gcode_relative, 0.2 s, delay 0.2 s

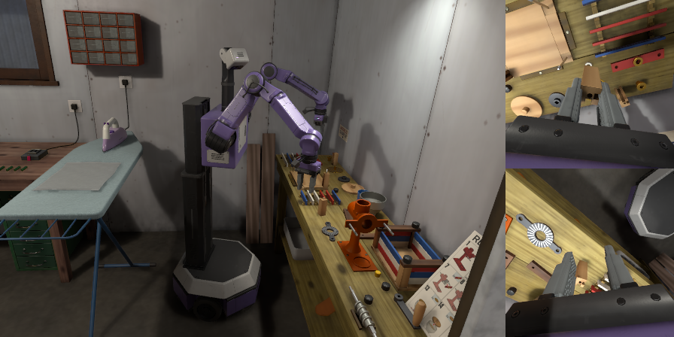R 466 -316 160, 0 0 -100, -91 42 0, 44. L 517 319 219, 0 0 -100, 19 98 0, 26. Base. Camera 436 -1617 760, -14 92 -38, 99 17 4

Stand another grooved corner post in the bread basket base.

T2 G91 G1 X-0.1 Y-3.5 Z-0.2 A0.0 B0.0 C-8.2 S0.3
